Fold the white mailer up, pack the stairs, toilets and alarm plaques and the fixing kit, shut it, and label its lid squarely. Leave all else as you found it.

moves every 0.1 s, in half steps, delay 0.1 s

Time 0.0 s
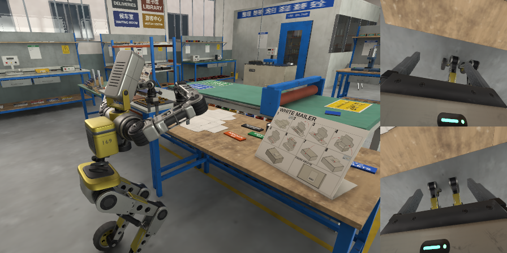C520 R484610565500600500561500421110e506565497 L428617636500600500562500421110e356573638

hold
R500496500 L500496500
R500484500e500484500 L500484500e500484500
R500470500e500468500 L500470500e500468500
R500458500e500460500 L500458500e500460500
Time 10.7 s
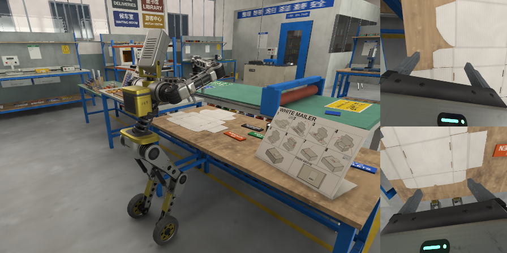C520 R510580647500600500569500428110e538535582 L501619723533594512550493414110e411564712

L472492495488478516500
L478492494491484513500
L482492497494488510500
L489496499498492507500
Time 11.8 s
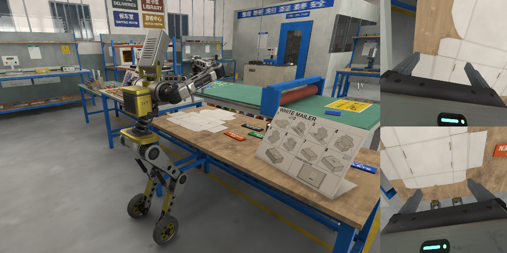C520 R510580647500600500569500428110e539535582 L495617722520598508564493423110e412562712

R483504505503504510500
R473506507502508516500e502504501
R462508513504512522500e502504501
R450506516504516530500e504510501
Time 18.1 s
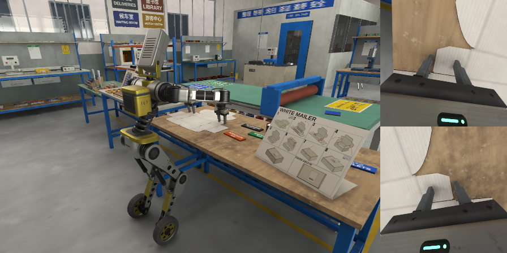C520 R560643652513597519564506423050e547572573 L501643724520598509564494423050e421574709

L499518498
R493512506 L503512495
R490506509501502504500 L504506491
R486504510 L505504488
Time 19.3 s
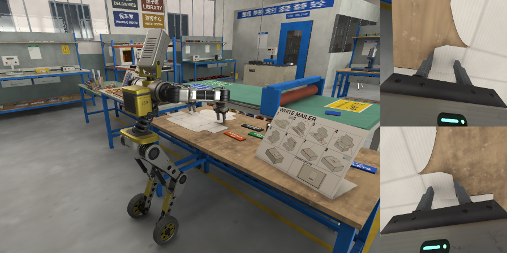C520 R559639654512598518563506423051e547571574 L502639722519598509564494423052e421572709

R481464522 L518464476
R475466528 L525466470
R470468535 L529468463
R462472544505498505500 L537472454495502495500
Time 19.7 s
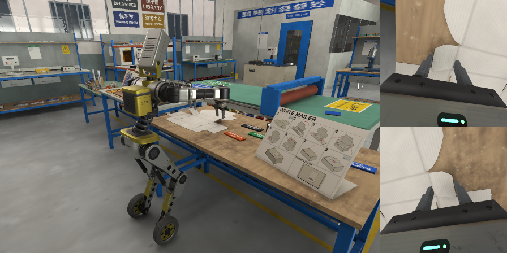C520 R556631656513598517563505422051e547568576 L504631720519598509564495423053e423569708

R456480552508498506494e492488531 L541482447492502494494
R455498554508498508500 L545498444490502494500e532496487
R455518554509498510500 L545518444488502493500
R460540549510500512500 L540540449485500492500
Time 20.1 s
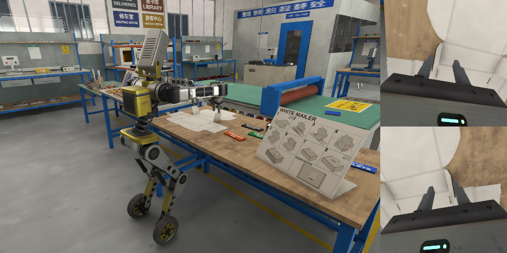C520 R547623667511597521563509423046e544564585 L513623709522597507563491423047e430565705

R468558540510500514500 L532558460485500492500
R478570527510500514500 L522570473484500494500
R490574515510500514500 L513574486483498492500
R487534514513500511500 L512534484489500489500
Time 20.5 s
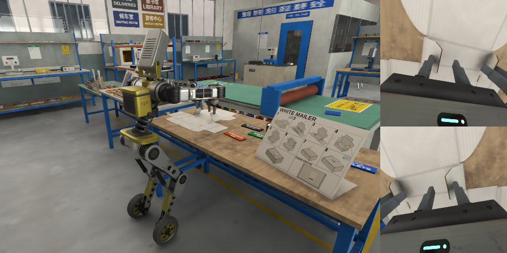C520 R541632675504596527562519424045e543570588 L519632701527596498562481424046e433571704

R491528507510500506500 L504528491492500492500
R497528505505500503500 L505528496
R501518502 L502518499
R501490498498500499500 L499492502502500501500
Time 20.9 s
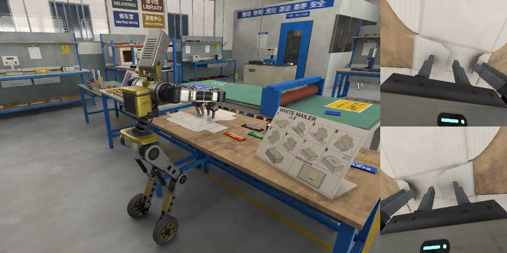C520 R539639677499594534561527426045e542576587 L521639699533594492561472426046e432576704

R506470492492500494500 L494470508508500506500
R517456479486500487500e503458503 L481456522516500512500
R529454463479500483500 L470454535521500517500
R542470449476500482500 L460470551524500518500
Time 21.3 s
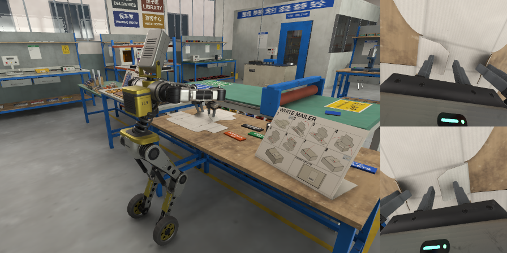C520 R541633675504596529563520425045e543571587 L519633701528596498562480424046e432572704

R540492441476500482500 L450492551522500519497
R499504436483500492500 L435504512511500516497e469480517
R452508430490500503500e515490458 L422508466499500511500
R434512425494500508500 L414510451494500508500
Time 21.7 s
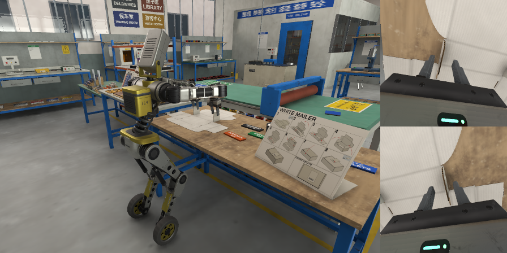C520 R547630662515598513564501423045e544566583 L508630709515598512564499423043e428566706

R437512422494500510500 L411512454491500507503
R442516417494500510500 L408514459490500507500
R445514416496500509503 L406514462489500505500
R447514415497500511500 L405514464491500505500
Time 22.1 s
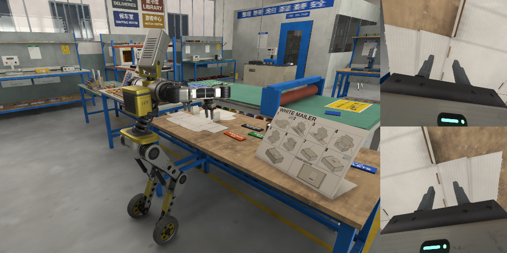C520 R533632645509599509564501423045e548566571 L488632699511599507564498423046e413566711

R447514415497500511500e505500434 L405514466489502505503
R447514413497500511500 L405514466490502507500e424498504
R448516417497500511500 L405516466490500507500
R453528428497500511500 L420528466491500505500
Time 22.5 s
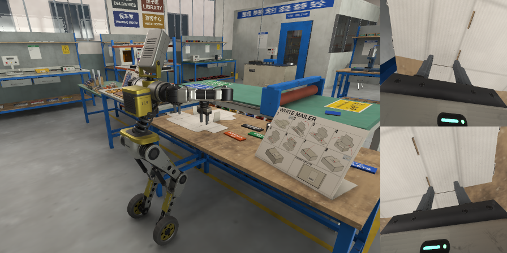C520 R521635625502600508564505423048e549567556 L467635691507600500563495422049e396567713

R460540445496500509500 L438542470493500504500
R473540470 L466538481
R490528493 L491526490
R496514501 L501514498
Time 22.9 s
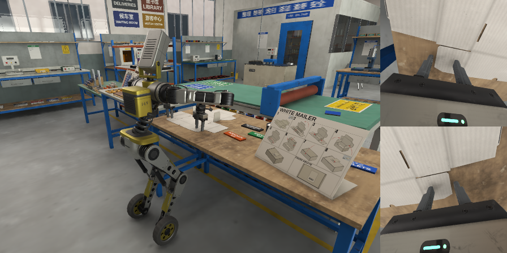C520 R513643613496600506563507423048e548572548 L454643685505600495563493423049e386570712

R501508502 L502506499
hold
hold
R497506505 L505504496
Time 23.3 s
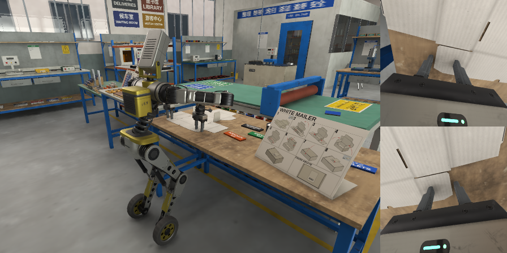C520 R513644613496600505563506423049e548572549 L454644685504600495563494423050e386570712

R494506510 L509504493
R493506510 L509504493
R491504513 L509502493
R493500510 L507498494
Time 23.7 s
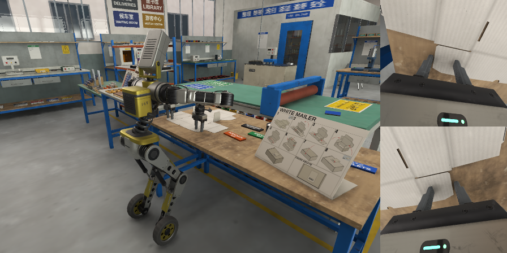C520 R512644614497600504563505423050e548572550 L454644684503600496564495423050e388571712

R496494507 L505492495
R496484507 L505482495
R494478508 L507478494
R493474510 L510474491
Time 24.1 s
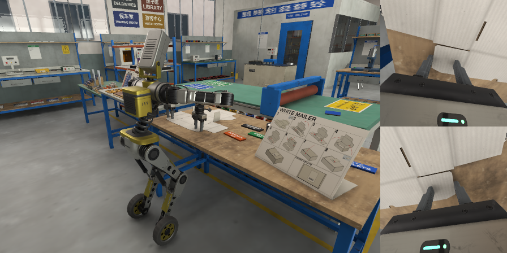C520 R512642614496600504563506423050e548572551 L455642684503600496564494423051e388570712

R491472513 L511472489
R486468518 L514468484
R484466523 L519466478
R477466529 L523468471
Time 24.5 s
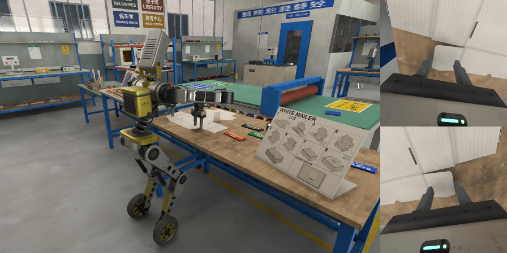C520 R511636616497600504563505423051e548569552 L456636683503600496564495423051e389568713

R471468537 L530470465
R465474545507498504500 L536474457493502496500
R458482551510498507494 L542482449490502493494
R455498556511500509500e498500552 L545498446489502491500e545502498
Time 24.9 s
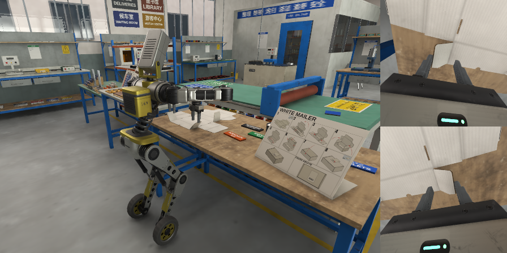C520 R505626622498600504563505423051e549565563 L461626676503600496564495423050e398564713

R454516558511500511500 L545518446487502491500e545508498
R458540551512498513500 L542538449485502490500
R466558543513498515500 L536556457483500490500
R479572529512500513500 L524570473483500490500
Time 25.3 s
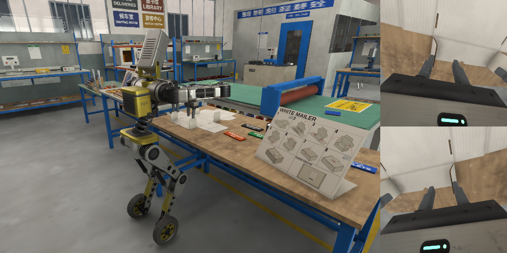C520 R497624633493599511563513424043e547564572 L470624666509599491563488423044e406563712

R490578515511500511500 L513574486485500490500
R488536516517500510500 L512538484488500487500
R492528508512500507500 L506530490491500490500
R497526505505500505500 L505526496
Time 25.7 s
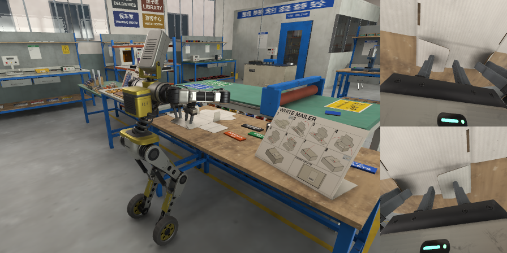C520 R493636637484597519562525425045e547574572 L473636661516597481562475425046e407572712

R499516502 L502516499
R502492499498500499500 L499492502503500503500
R506470492492500494500 L494470508506500507500
R519456478486500487500 L483456521513500511500
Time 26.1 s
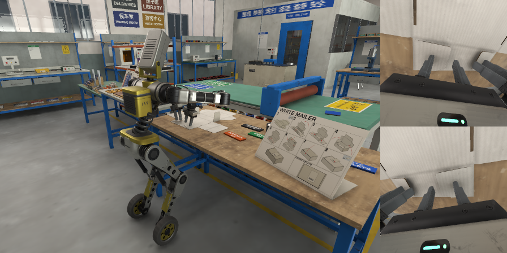C520 R492639638483596520561527426045e547576571 L474639661516597480561474426046e406574712

R532454464481500483500 L471454537521500517500
R540472449476500480500 L460470551524502520500e499460502
R545490446476500482500e501480498 L455490554524502518500e488470501
R530500465485500490500e502486491 L470500535514500513500
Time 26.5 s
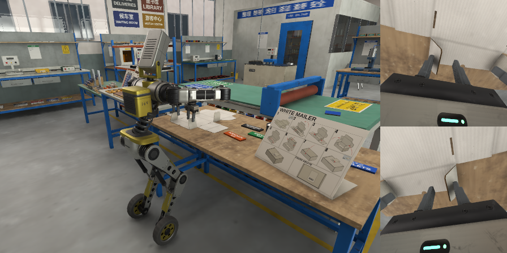C520 R499630630495600507563508423045e548568572 L468630668505600493563491423046e406566713

Re501492498 L491500511
R502500499499500498500 L501500502
hold
hold
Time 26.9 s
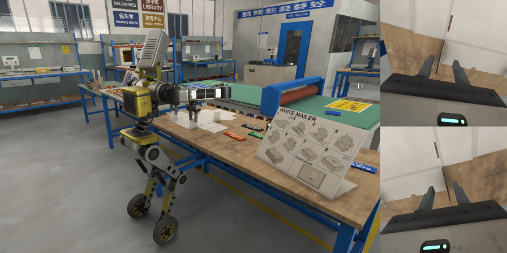C520 R502630626500600500564500423045e548566570 L464630673500600499563500423046e405564713

L500500500
R520506513500500500540 L487510491
R556514538500500500540 L462528475
R578522557499500498540 L444542464
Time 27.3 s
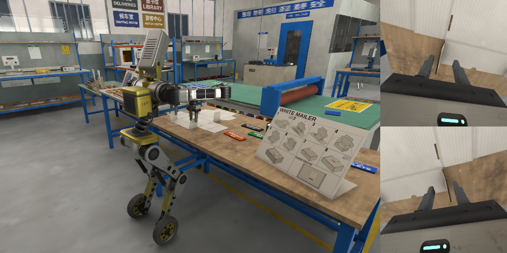C520 R504630627500600500564500423053e548566570 L463631672500600499563500423046e404564713

R582528564501500496526 L439546461
R578538563e493512533 L455534471500498500460
R570548559501500496500 L480516487500498500460
R551552542503498495500 L497504497500500500462
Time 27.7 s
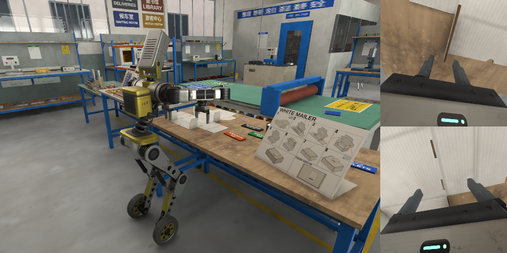C520 R522637640502600500564499423110e547569574 L451639664500600500564500423038e400570713

R522552519
R504538505 L502500501
R501534498 L508502508
L514496513
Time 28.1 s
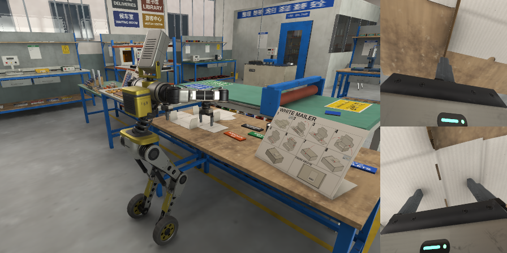C520 R528643646503600503564500423109e546572578 L451639664500600500564500423000e400570713

L513484511
L514472513
L518462514
L521458517499500502500
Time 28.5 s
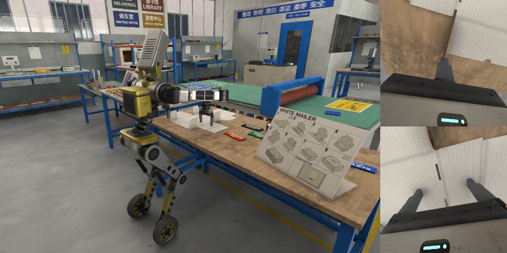C520 R528643646503600502564500423109e546572578 L453636666500600500564500423000e400568713

L527458522
L535460530499500502500
L541464534
L549470540498500501500
